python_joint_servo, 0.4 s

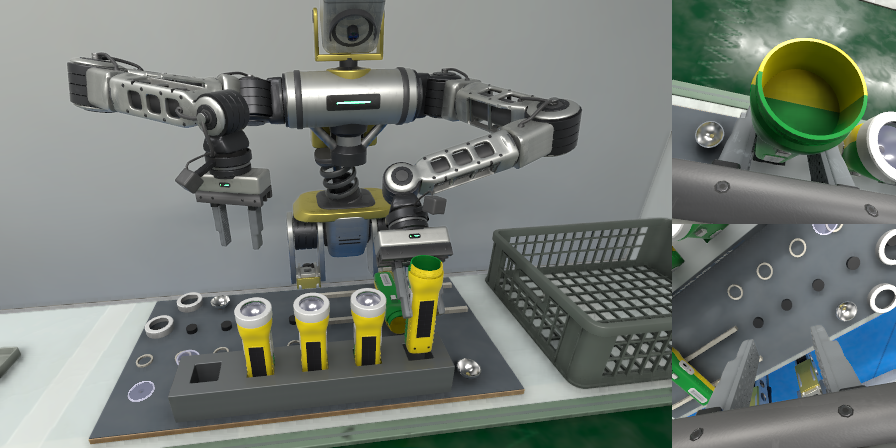R joints 113 60 -111 120 100 -84 78, 375 -236 219, 0 1 -100, -34 -94 0, 47. L joints 86 22 -106 107 -148 78 -81, 521 38 156, 74 -1 -67, -1 -100 0, 38. Torso joints 463. Base. Camera 957 -138 520, -89 10 -44, 12 99 -2
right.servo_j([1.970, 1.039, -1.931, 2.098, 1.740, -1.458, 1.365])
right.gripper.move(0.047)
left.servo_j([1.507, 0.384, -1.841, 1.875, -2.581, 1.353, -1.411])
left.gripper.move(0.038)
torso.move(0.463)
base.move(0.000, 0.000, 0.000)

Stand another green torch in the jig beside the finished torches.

left.servo_j([1.492, 0.382, -1.851, 1.866, -2.598, 1.343, -1.406])
left.gripper.move(0.032)
